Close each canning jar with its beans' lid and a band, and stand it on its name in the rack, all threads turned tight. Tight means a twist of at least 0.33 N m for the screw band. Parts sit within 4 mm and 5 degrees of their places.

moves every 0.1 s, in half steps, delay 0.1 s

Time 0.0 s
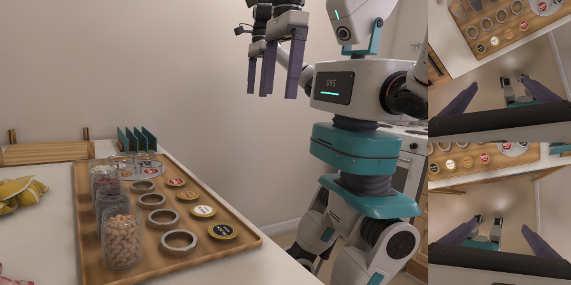C514 R535518497500600500482500598128e549463570 L537513419500600500482500598128e592459369

hold
R500494500 L500494500
R500480500e500482500 L500480500e500482500
R500468500e500464500 L500468500e500464500
R500464500e498460501 L500464500e499460498
R500472500e498470501 L500472500e499470498
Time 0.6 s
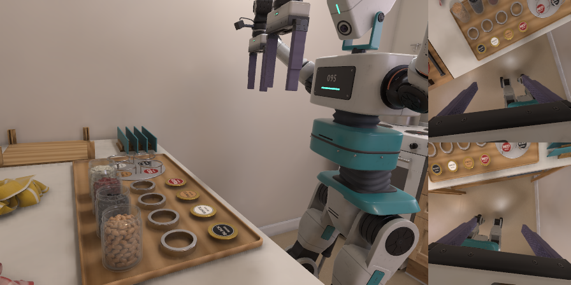C514 R535513497500600500482500598128e549459570 L536508419500600500482500598128e592455369

R500486500 L500486500
hold
hold
hold
hold
hold
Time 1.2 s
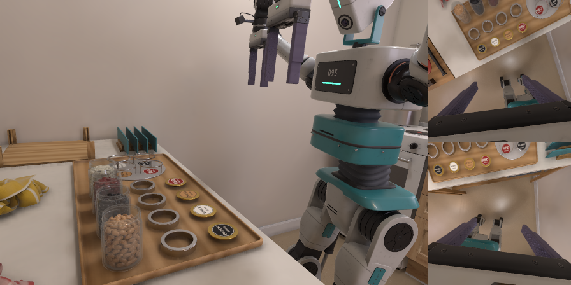C514 R535510497500600500482500598128e549455570 L537505418500600500482500598128e592451369

B503500505
B507500516
B513500528
B519501539
L499502498 B524501549
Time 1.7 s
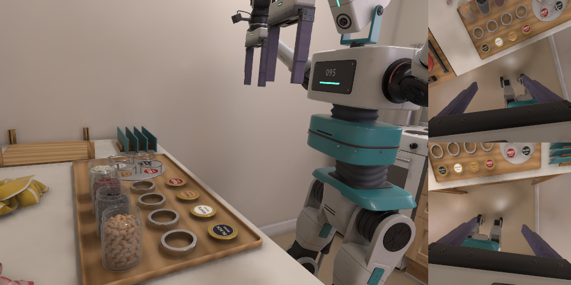C514 R531510491500600500476500597128e542455566 L537505413500600500476500597128e594451367

R498500497 L501502497 B528501558
L501500497 B531502565
B534502570
B536503574
B536503576
